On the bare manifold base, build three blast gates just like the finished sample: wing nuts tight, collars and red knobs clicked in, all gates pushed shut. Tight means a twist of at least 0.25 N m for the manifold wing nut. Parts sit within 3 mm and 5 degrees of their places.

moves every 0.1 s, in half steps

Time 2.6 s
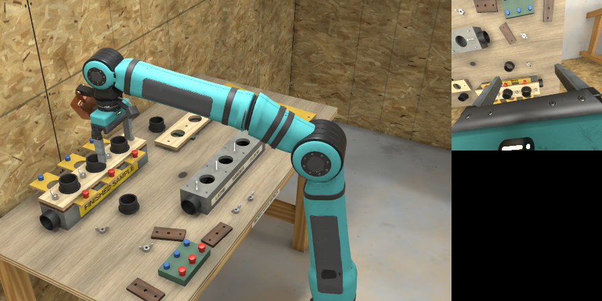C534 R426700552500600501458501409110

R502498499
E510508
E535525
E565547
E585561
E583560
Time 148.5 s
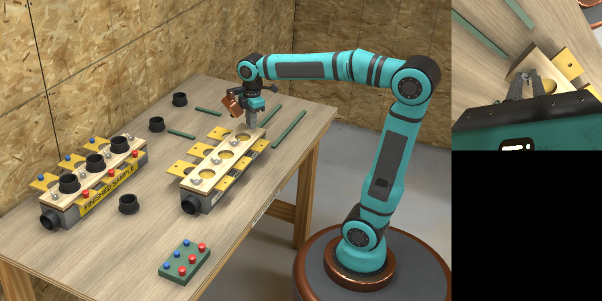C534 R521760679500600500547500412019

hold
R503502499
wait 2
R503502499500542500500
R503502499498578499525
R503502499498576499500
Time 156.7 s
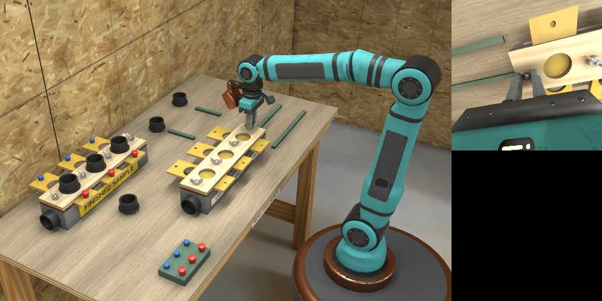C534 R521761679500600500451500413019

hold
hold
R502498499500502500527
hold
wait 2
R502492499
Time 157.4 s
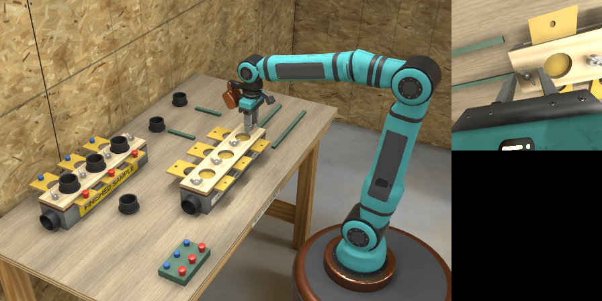C534 R522761679500600500451500413046

R502482499
R497466506500498500500
R487450517500494500500
R471446537500486500500
R452454559500476500500
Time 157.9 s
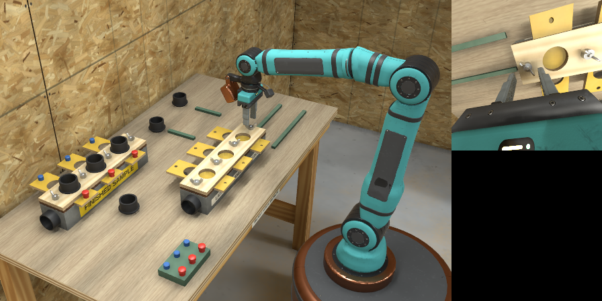C534 R519754681500600500453500412046

R437470578500468500500
R425486594500462500500
R420494603500458500500
R417498606500456500500
R415498608500456500528
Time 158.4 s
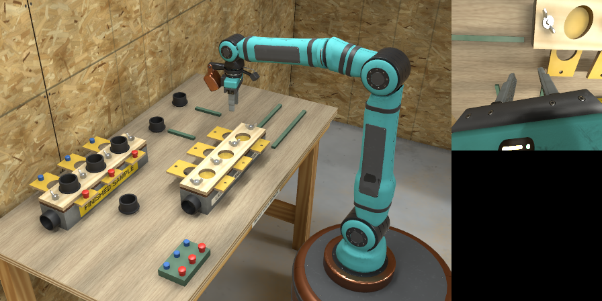C534 R504750700500600500479500402046

R415498607502456502500
R415498606502458502500
R417498605502458502500
R414498606500458500500
R414500605500456500500
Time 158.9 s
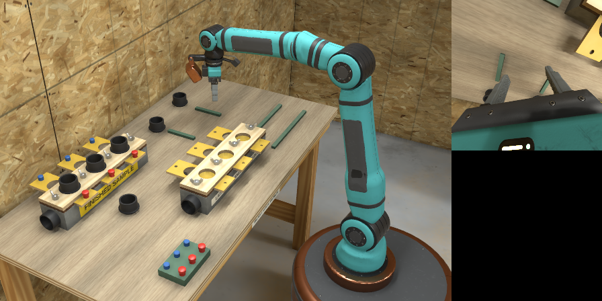C534 R486750723500600500510500401074

R415500606500456500500
R415502605502456502500
R418510604501458502500
R419524601502458501500
R423544597502460501500
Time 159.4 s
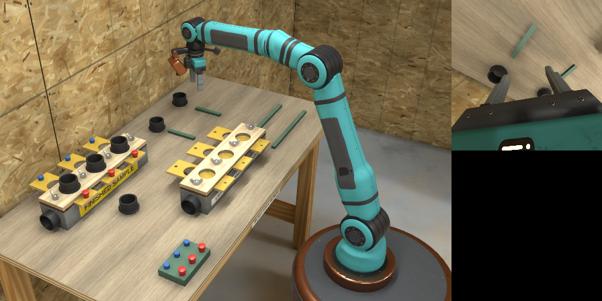C534 R468752746500600499541500409074

R426562592502462501500
R430572585502466501500
R435576578502468501500
R445568564502472501500
R460554548500480500500
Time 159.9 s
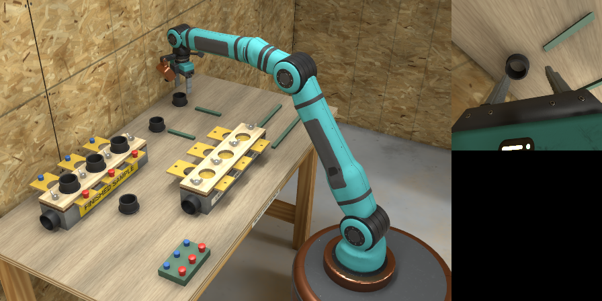C534 R453767764500600500563500422074

R476532530500488500500
R488514514
R497502503501498501500
hold
hold
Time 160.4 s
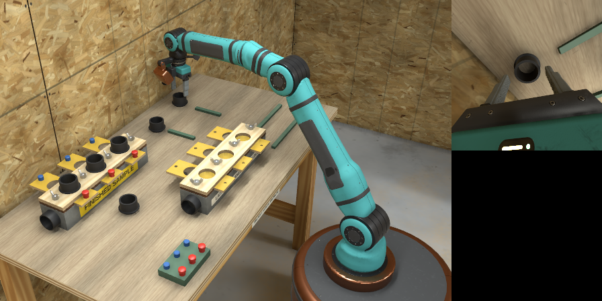C534 R450771768500600500567500426074

hold
hold
hold
R500496497
R498496496
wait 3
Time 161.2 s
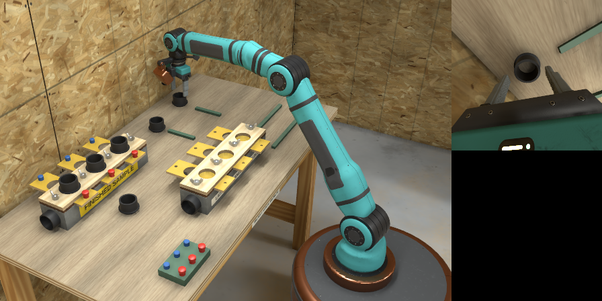C534 R449771768500600500567500426074

R501510496
R500524494
R500538494
R500540494
R501536496
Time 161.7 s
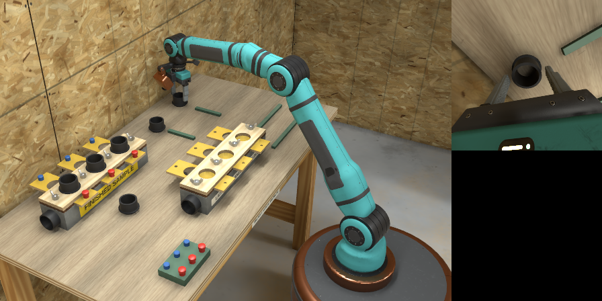C534 R449778767500600500567500426074

R501530499
R501520499
hold
hold
R500498497
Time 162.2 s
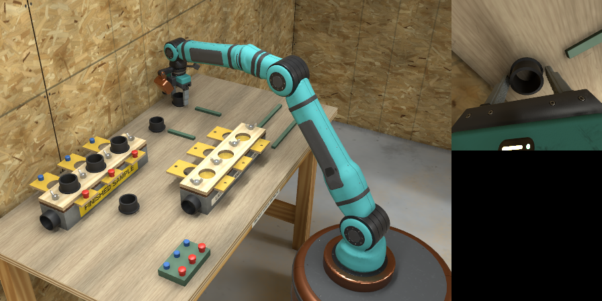C534 R449781767500600500567500426074

R500498497500500500460
R500498497500500500460
R501496499500500500460
R501496499500500500490
R501496499500500500490
R503498497500500500490
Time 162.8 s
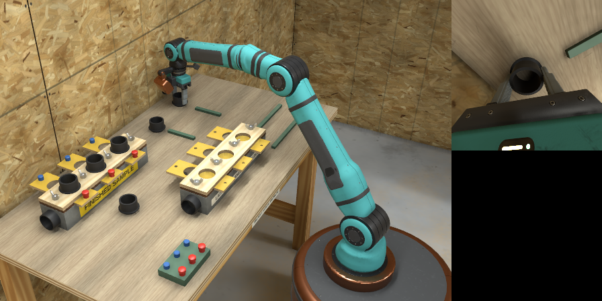C534 R449782767500600500567500426057

hold
hold
R500496497
hold
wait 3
R501488499
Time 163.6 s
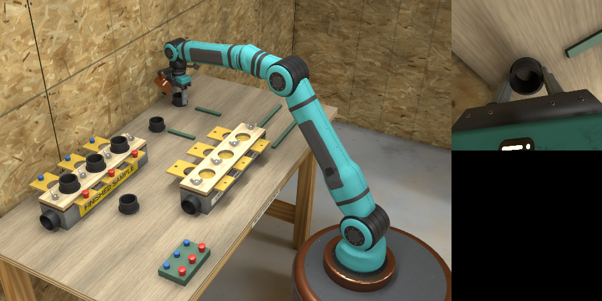C534 R449782767500600500567500426057

R504474496
R511450485
R518428471
R530410452
R540400434500502500500
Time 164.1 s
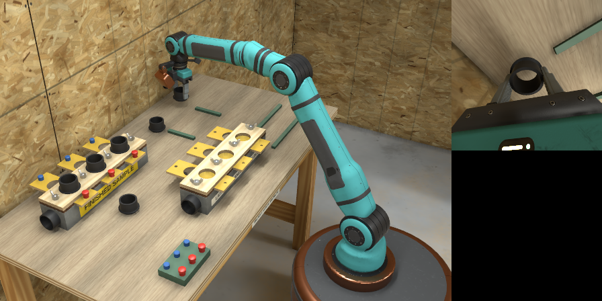C534 R452772764500600500567500426057

R548400422
R552402415500502500500
R556408410500502500500
R559414406500504500500
R563428398
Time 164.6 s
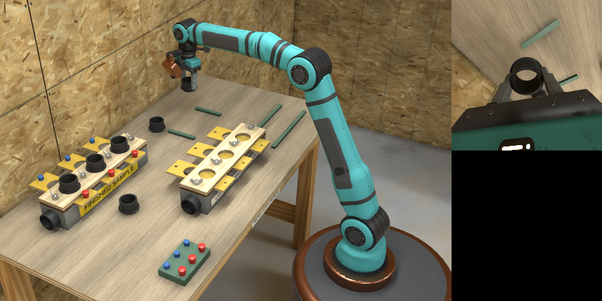C534 R462752746500600500566500425057

R567444392498504499500
R570464388498504499500
R573480386
R574490384500504500500
R574494382500504500500
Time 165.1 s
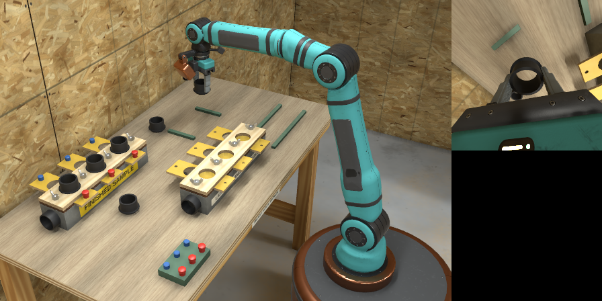C534 R477745723500600500564500423057

R574496382
R573496381498504499500
R574498382
R573498382498504499500
R574498383
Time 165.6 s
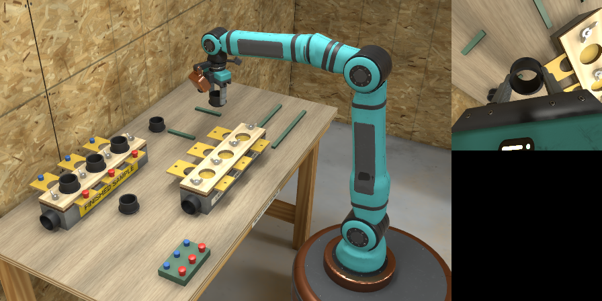C534 R492745699500600500562500421057

R574498383499504502500
R575504383499504502500
R573514385
R569532395498504499500
R559546407
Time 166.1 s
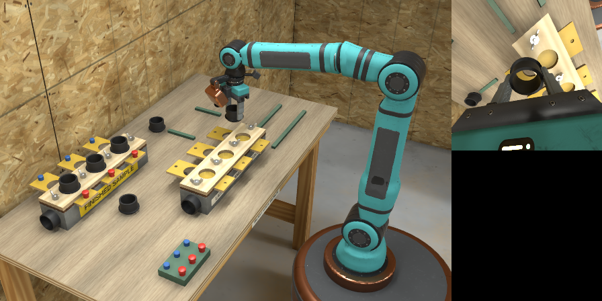C534 R507748675500600500560500420057

R544548431
R530538452
R519522474500502500500
hold
R505500496
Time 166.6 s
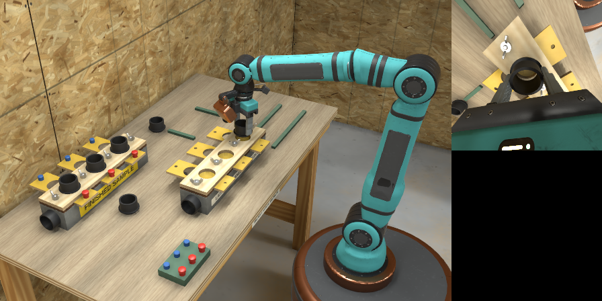C534 R514755665500600500558500419057

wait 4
R502498501
hold
hold
hold
R502506501499500502500
R502516501
R502522501
